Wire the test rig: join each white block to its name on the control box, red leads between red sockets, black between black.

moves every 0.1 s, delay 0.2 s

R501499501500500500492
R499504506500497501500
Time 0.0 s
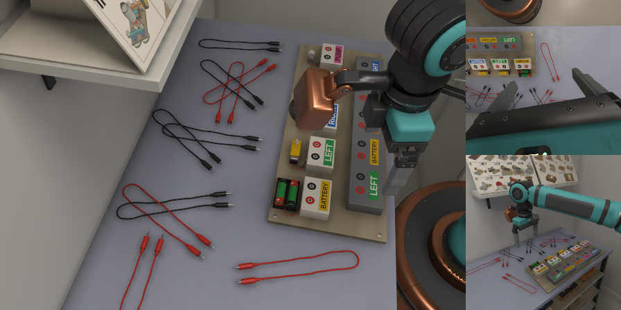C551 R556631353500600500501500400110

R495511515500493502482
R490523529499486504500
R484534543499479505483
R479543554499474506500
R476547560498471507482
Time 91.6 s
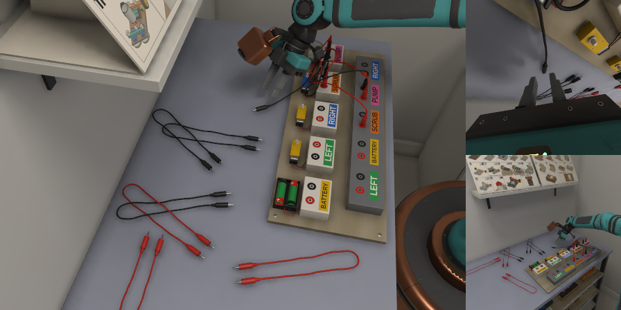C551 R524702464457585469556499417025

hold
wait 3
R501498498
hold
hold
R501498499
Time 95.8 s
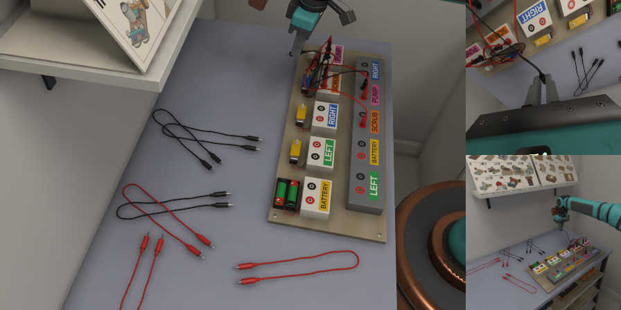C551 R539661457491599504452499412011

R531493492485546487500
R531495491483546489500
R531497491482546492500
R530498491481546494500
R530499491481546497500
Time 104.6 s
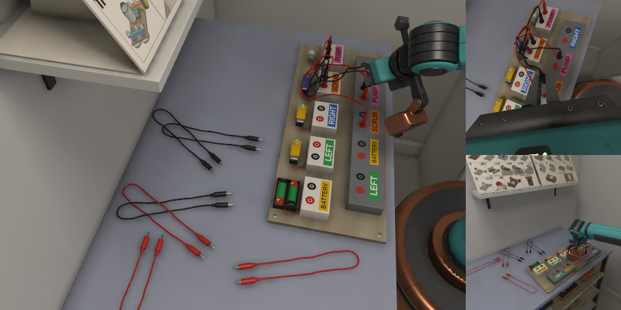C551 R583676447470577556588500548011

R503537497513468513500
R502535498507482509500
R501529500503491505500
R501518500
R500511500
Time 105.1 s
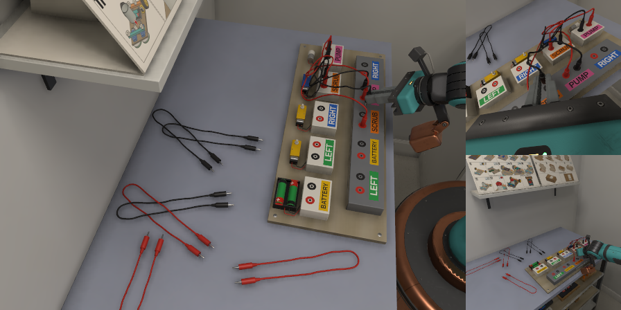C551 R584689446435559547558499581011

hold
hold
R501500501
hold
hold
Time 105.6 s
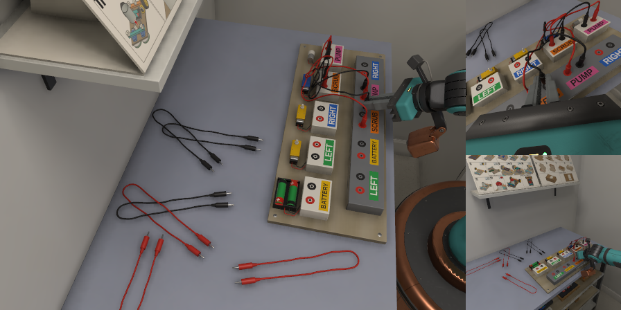C551 R584692446434559547558499582011

hold
R501501500501500501500
R501502500502500503500
R502504500502500505500
R502504500502500504500
R501505500
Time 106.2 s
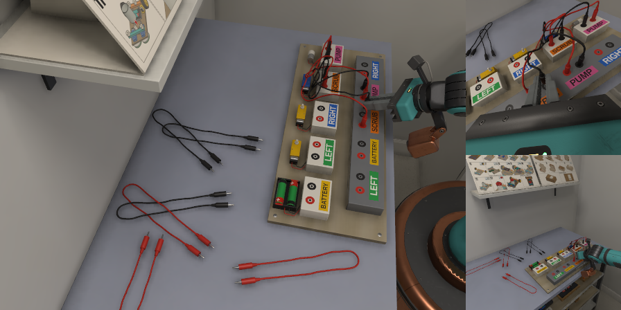C551 R584692446434558547558499582011

R500506500
R500507500
R500507500
R500507500
R500507500
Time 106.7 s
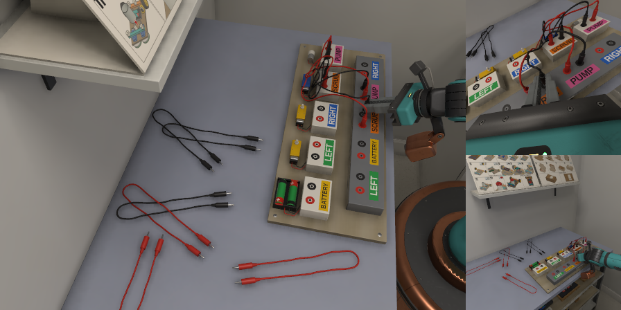C551 R585694446432555549558500582011

R500508501499500499500
R500509501
R500509501
R500510501499501498500
R500511501
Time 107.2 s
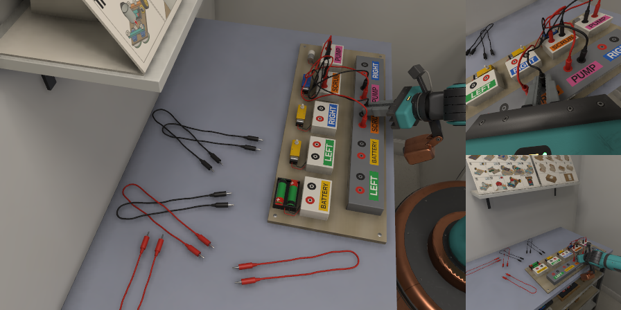C551 R585697446431555548558500582011

hold
hold
hold
R500504501500500499500
R501502501500500499511
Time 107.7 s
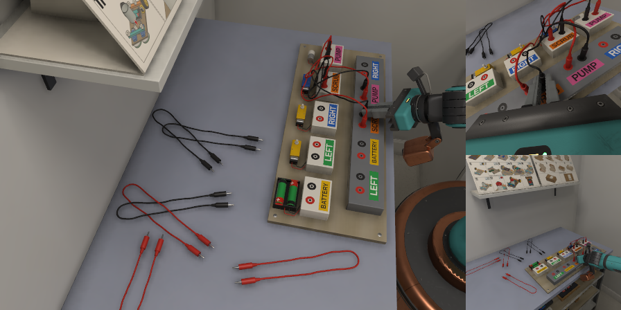C551 R584698446432555548558500581011

R501501501
R500500501
hold
R501498499
R509492494
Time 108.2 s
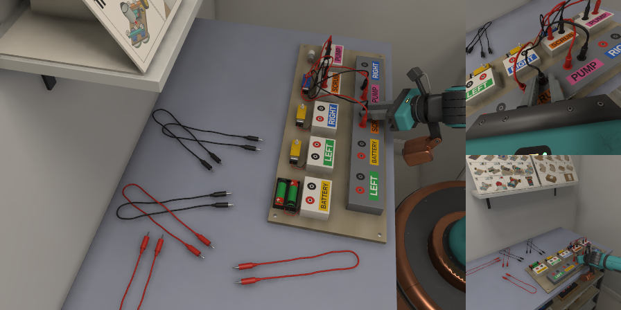C551 R585699446432555548558500582022

R516483489500501500500
R518467485499506498500
R512454485497514497500
R500452487495523495500
R489456489494530494500
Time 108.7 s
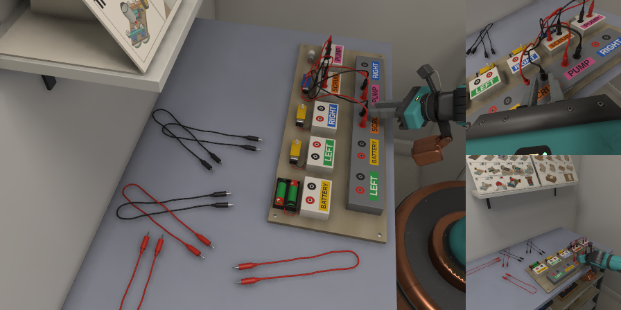C551 R589690442436557551562500578022

R480466489492536493500
R474477487491541493500
R470486485490546494500
R468494484489549496500
R467497483488550497500
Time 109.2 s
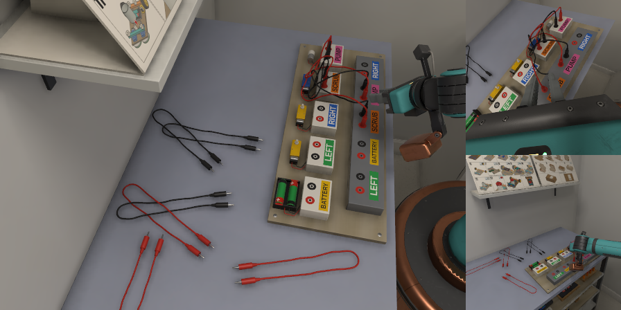C551 R583677437472569567592500539022

R467500482488551499500
R467501481488551501500
R467503481488551503500
R467503481489550504500
R467504482489550506500
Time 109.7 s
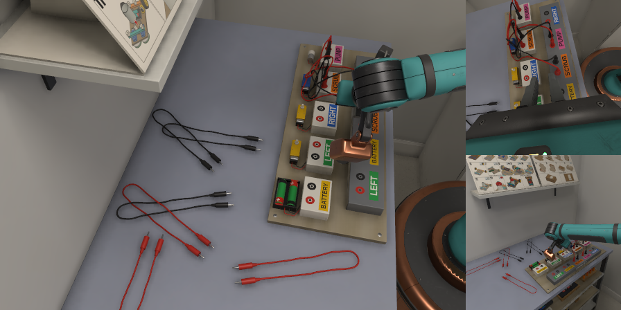C551 R569677429519580556595500468022

R466505481490550507500
R466505481491550509500
R466505481493550510500
R466506481495550511500
R466506481496550512500
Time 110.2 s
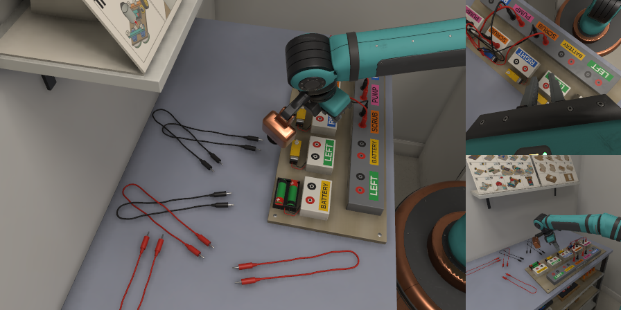C551 R554679422538590522550500414022

R465506481498550513500
R465506481500550513500
R465507481502550513500
R464507481503549513500
R464507481505549513500
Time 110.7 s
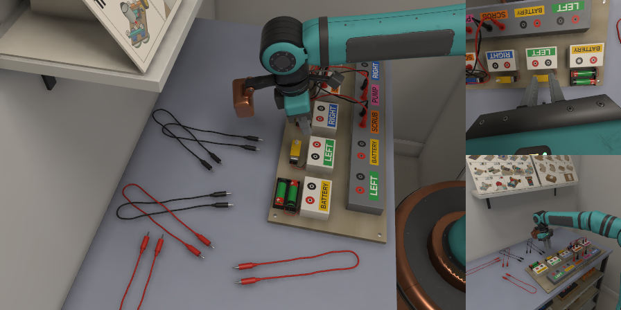C551 R541682415529596497488501401022

R464507482507549512500
R465507482508550511500
R465507482509550509500
R465507482510550508500
R465507482512550506500
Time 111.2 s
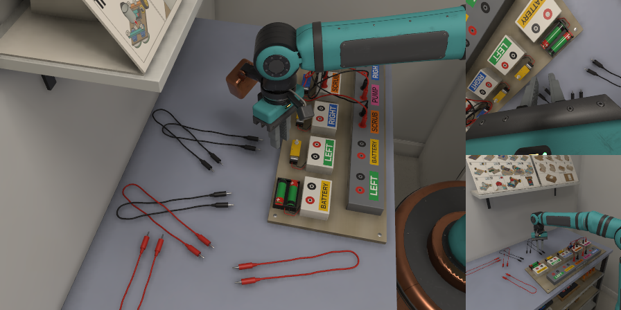C551 R526685408508599493426501433022

R465508483513550504500
R465508483513550503500
R466508483513550501500
R466509483513550499500
R467509483513550497500
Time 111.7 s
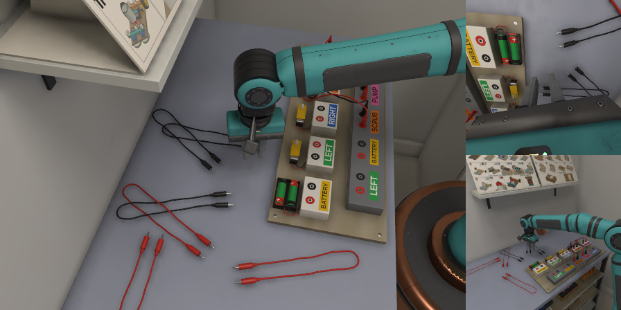C551 R509689400502600509400501506022

R467510483512549495500
R467510483511549494500
R468511483510549492500
R470513484509548491500
R476518487507542491500
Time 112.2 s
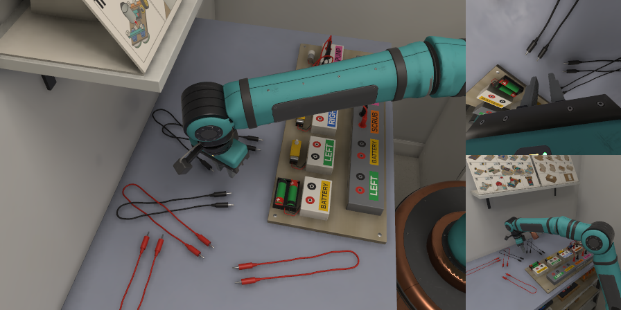C551 R495693393519596519428501570022

R486523491504530493500
R495524496502518496500
R501517499
R502509501
hold
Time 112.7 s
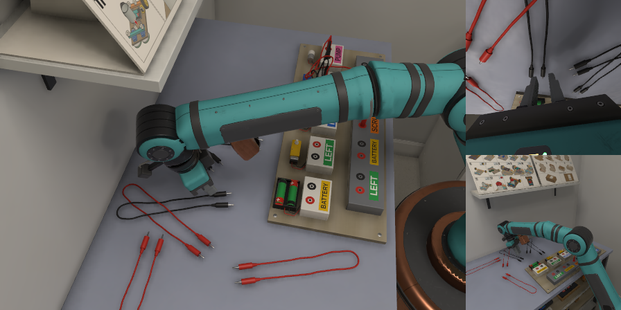C551 R489702389535593514463500593022

R501500501
hold
hold
hold
R506504502
R511509504
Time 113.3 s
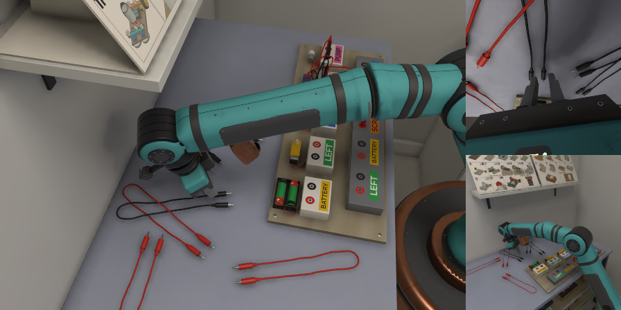C551 R489703389535593514463500593022

R514514505
R513515505
R508515503500501500500
R505513502
R503509501
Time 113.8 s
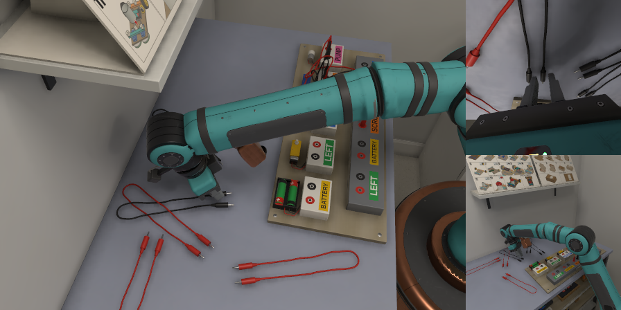C551 R493709391535593514463500593022

hold
R501500500
hold
hold
R500498502501492498495
R499498504503484494492
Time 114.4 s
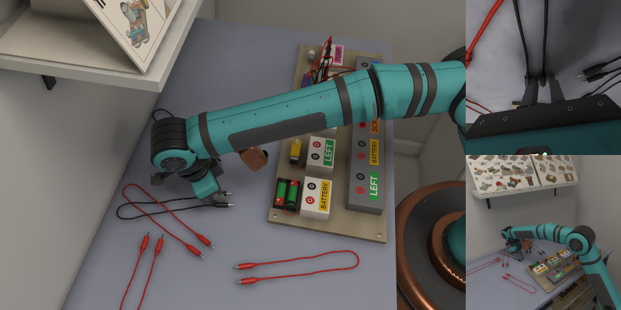C551 R493711391535593514464500593022

R498498507507475489500
R497498508511470484500
R497497509516469480500
R497496508519471479500
R497497507520477481500
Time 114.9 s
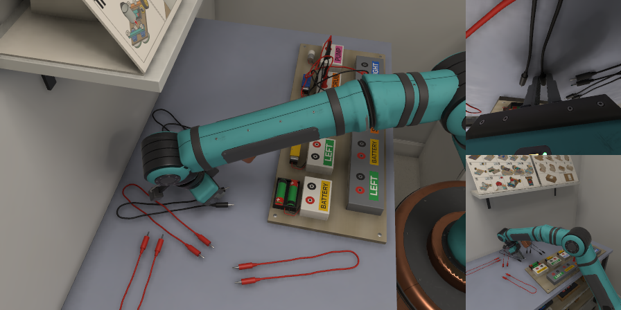C551 R493711393541586531440500580014

R498497505517483485500
R499498503512490491500
R500498502
hold
hold
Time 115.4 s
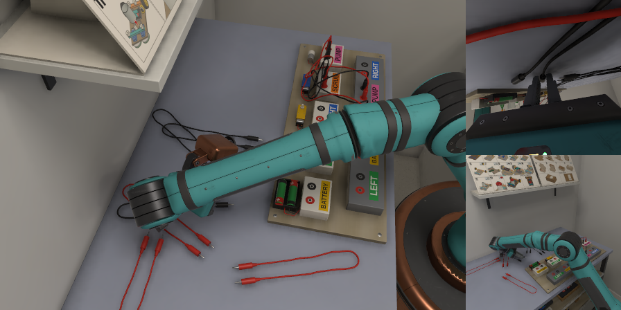C551 R491710395545565561420500560014

hold
R501499501500500500493
R501499501500500500493
R501499500500500500494
R501499500500500500495
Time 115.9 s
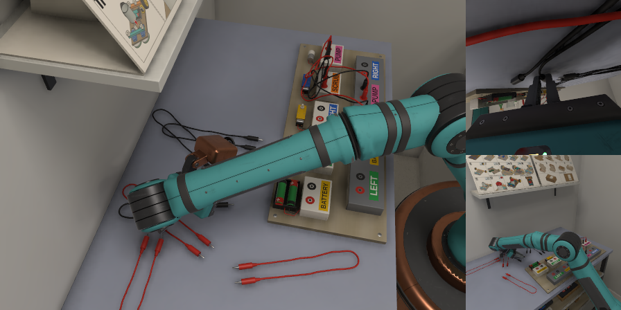C551 R491710396545564562420500559011

R501498500499500500495
R501491501494498504500
R503482502488496508500
R509469505480493513500
R517460507473489517500
R528456512470483517500
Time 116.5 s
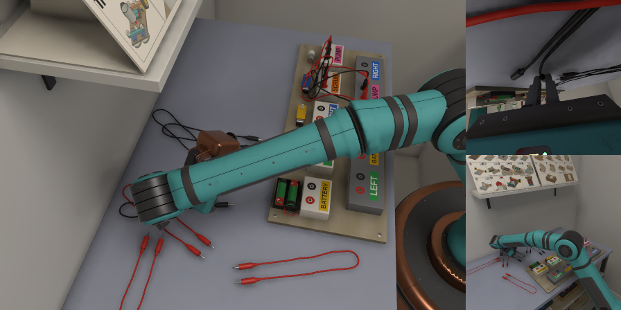C551 R492706396539573556417501556010

R539456516470478516500
R550460521473474512500
R558464524475471509500
R562467529477469506500
R562469534478468504500
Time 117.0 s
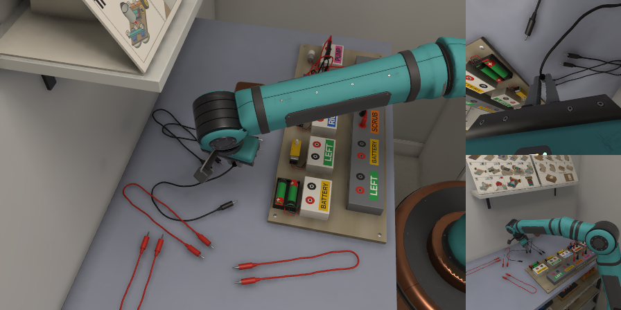C551 R505691401511595531405501532010

R560470539479468501500
R557471542479467499500
R553471546479467497500
R550471549479466495500
R547472552479466493500
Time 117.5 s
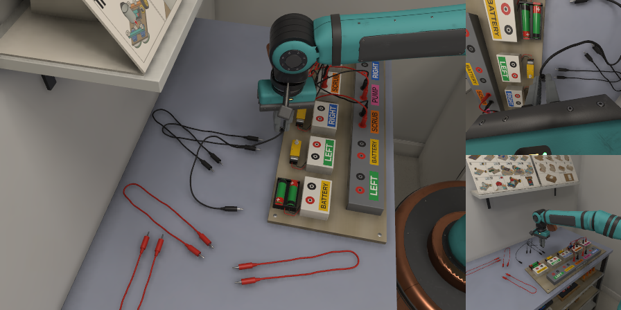C551 R530679416500600501401500487010

R545475553479466490500
R543484553478467486500
R541496550476469482500
R532520539475476479500
R521539524476485478500
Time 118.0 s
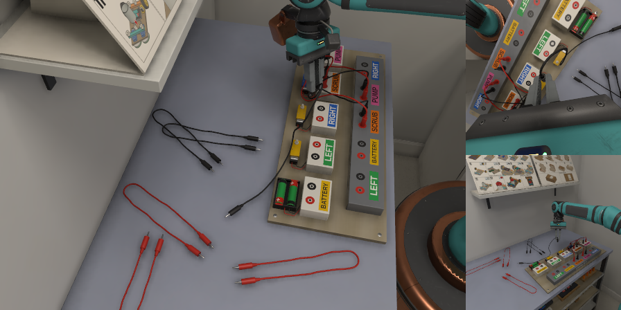C551 R551670439522593472421500439010

R511550511482492482500
R505549504489496488500
R504541504
R504533509
R504521515
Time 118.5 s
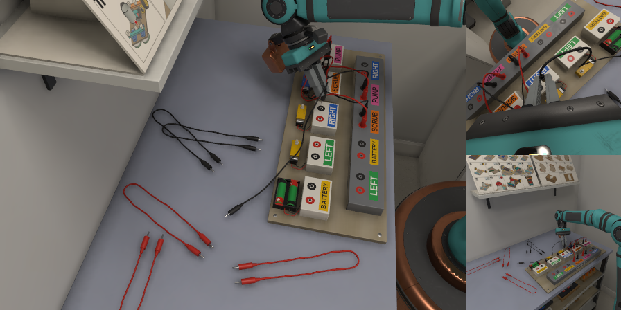C551 R556687446546577455430499428010

R504511518
R504503515
R503500510
hold
hold
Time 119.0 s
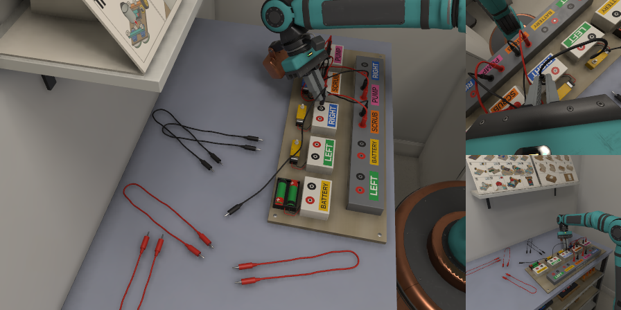C551 R557693452546577455430499428010

hold
hold
hold
hold
R501498498
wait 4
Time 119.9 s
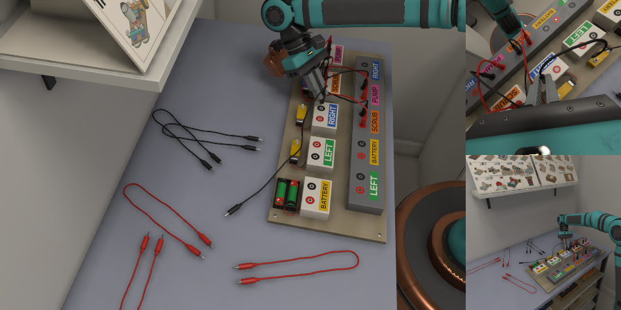C551 R558692452546577455430500428010

R501499499500500499500
R502501498
R502503498499500498500
R502504498
R501505499
R501506499
R502506499501500501500
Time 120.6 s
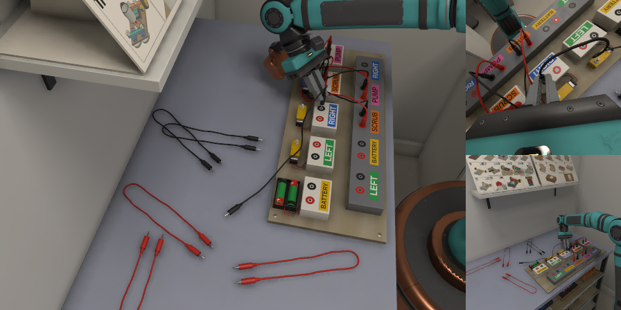C551 R558694452547575454430500428010

R502506499
R502507499
R502509499501500501500
R502509499
R502510499
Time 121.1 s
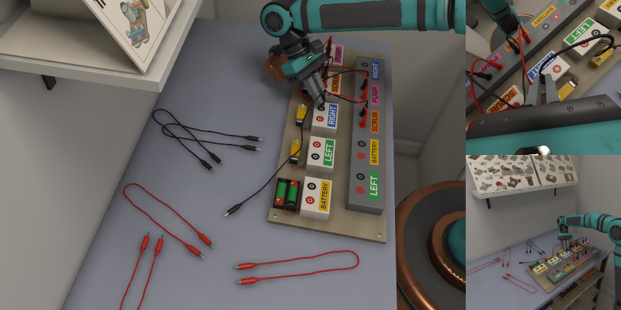C551 R558696452547576455430500428010

R501512499502500501500
R501512499
hold
hold
hold
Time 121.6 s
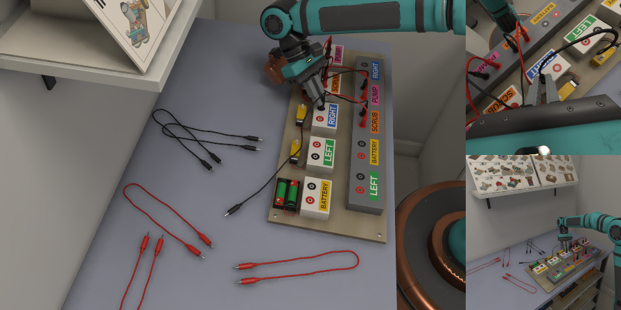C551 R558698452547576454430500428010

hold
R502502499501500501500
R501498499500500500512
hold
hold
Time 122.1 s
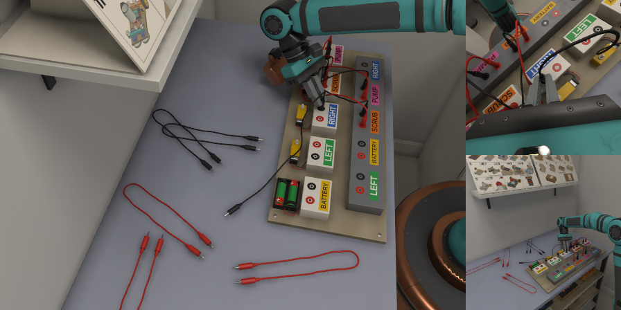C551 R558698452547576454430500428011

hold
R500496500
R496489505
R490479509
R486464510501498502500
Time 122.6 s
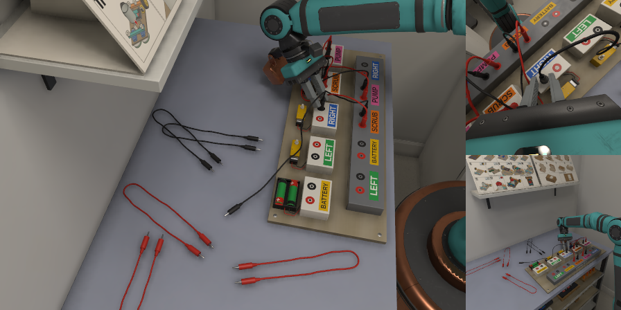C551 R558698452547576454430500428022

R485451506503496503500
R484443494507490508500
R482442479510484512500
R477454464512476518500
R472467453513471522500
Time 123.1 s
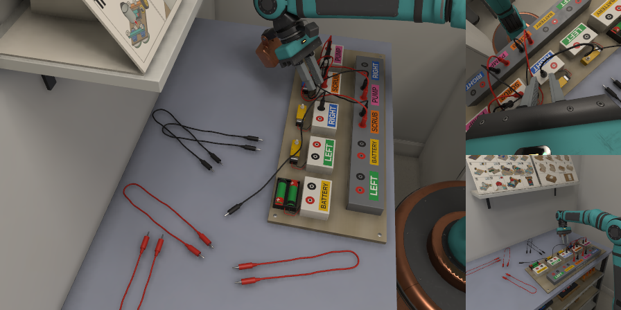C551 R552681454546580461435500424022

R468481447512468525500
R466488443511467527500
R465493442508466529500
R464496441505466530500
R464498441501466530500
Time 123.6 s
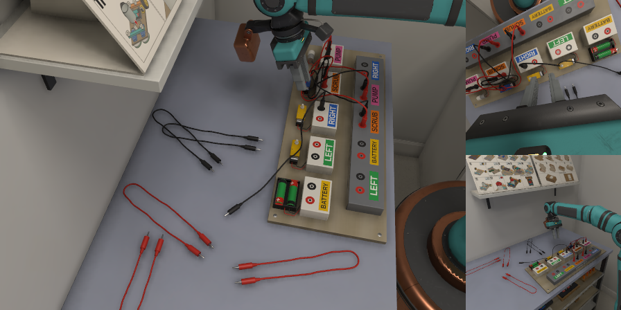C551 R539670435527596492472500404022

R464500441499466530500
R464503441496466529500
R464506440493466529500
R464511441490467528500
R464518441488468527500
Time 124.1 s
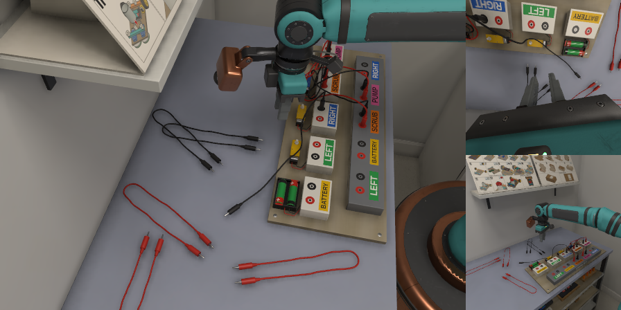C551 R524670411487599497521500402022

R466530446487471523500
R470544452487475519500
R478558465490483513500
R485565478
R492559488497496503500
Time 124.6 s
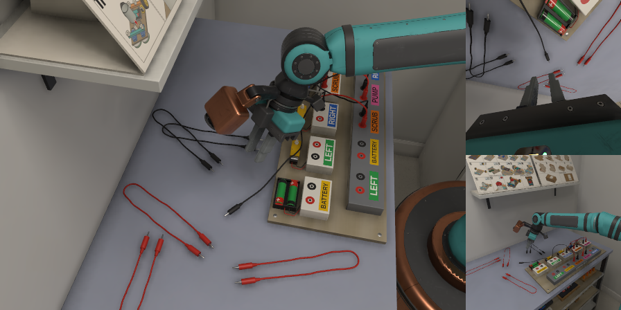C551 R509681388462588472560500420022

R495545493
R497527496499499501500
R499514498
hold
hold
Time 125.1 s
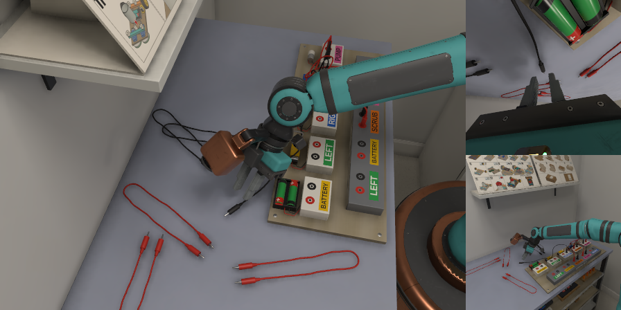C551 R505701384460585466565500424022

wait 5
R501499501
hold
hold
hold
R496505497
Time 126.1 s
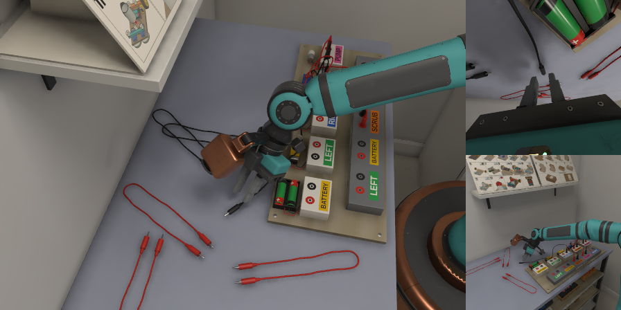C551 R505702384460585466565500424022

R492511494
R489517492
R490519492
R494517495
R498514497
R500509499
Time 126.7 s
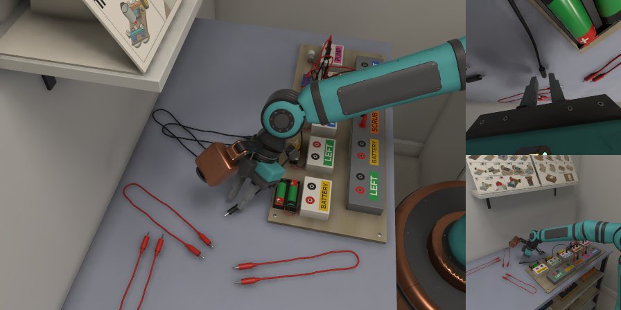C551 R502707382460585466565500424022

hold
hold
hold
R501499500500501500478
hold
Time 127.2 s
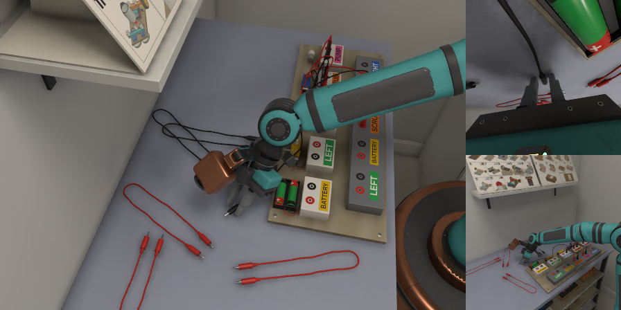C551 R501711381460585466565500424022

hold
hold
R501497501
R502488503502504498500
R503477507503510496500
R508464517506520492500
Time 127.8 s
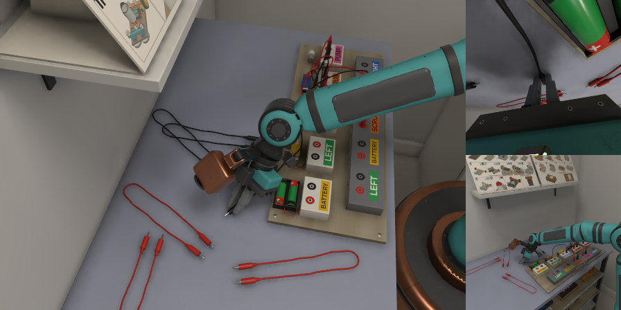C551 R501711381460585466564500423011

R514456529507528489500
R520452542507535486500
R525453551507539484500
R527457557505541483500
R529460560504541482500
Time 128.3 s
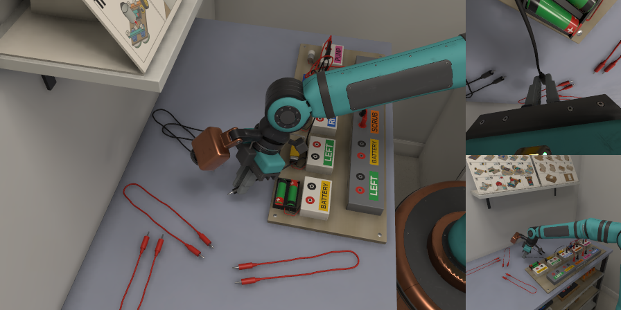C551 R506696391464592485535499406011

R530464562501541482500
R531466562499541482500
R532468563497541483500
R532469563495541483500
R533472563493541484500
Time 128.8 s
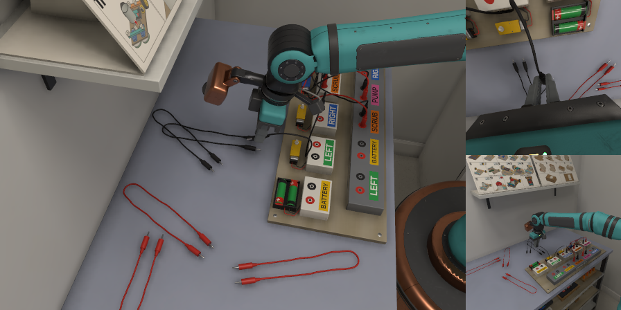C551 R518680415485599502477498403011

R533474562491542485500
R533477561489542486500
R533479561488542487500
R534482561486542488500
R534485560484543490500
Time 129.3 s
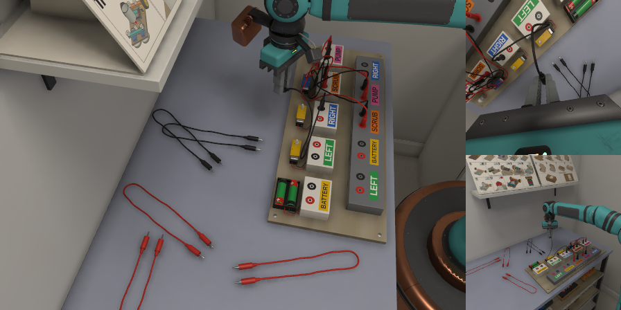C551 R531670441505600492426498433011

R534488559482543493500
R534491558482544495500
R535494557481544497500
R536497556481544499500
R538498553481544502500
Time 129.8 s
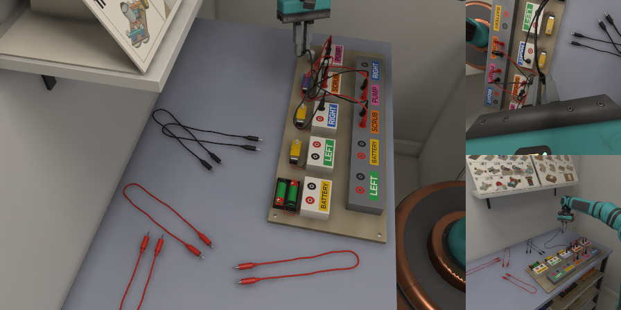C551 R545665465503594465401499489011

R540499550482544505500
R544499544483545508500
R548500539483546510500
R554500530485546512500
R559502522486545513500
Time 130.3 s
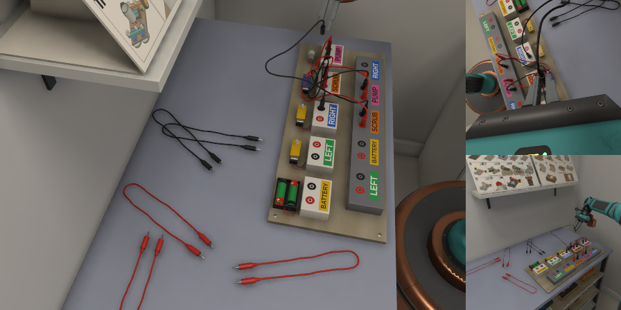C551 R559665485474582449411499545011

R563506513489544514500
R564514507491543515500
R556531504494538514500
R545548502496531512500
R529558501498521508500
